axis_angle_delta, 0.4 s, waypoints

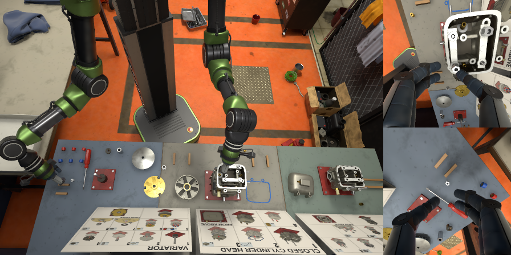R 324 -619 130, 0 0 -100, -94 -33 0, 25, tips 0 -22 145, 12 20 147, -12 20 147. L 619 -1 255, 0 0 -100, 74 -67 0, 27, tips 0 25 146, 12 -19 147, -12 -19 146. Base. Camera 740 -253 1080, -34 23 -91, 48 88 4

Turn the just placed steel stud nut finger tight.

right position: 0.0 0.1 0.0; gripper: 2.6; thumb: 0.0 0.0 0.1; index: 0.0 0.0 0.0; middle: 0.0 0.0 0.0
left position: -0.9 0.9 -0.2; rotation: 0.76 0.24 0.60 0.6; gripper: 1.8; thumb: 0.0 -0.8 -0.2; index: 0.0 0.0 0.0; middle: 0.0 0.1 0.0
base: 0.0 0.0 0.0
